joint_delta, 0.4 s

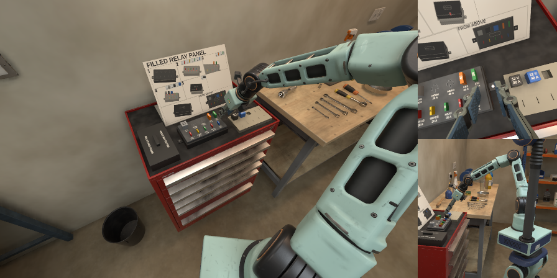R joints 43 42 64 111 125 -28 16, 600 121 103, 43 28 -86, 55 -84 0, 32. Torso joints 436. Camera -3 142 609, 65 6 -76, 9 -100 0

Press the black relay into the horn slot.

R544569497448495478414500
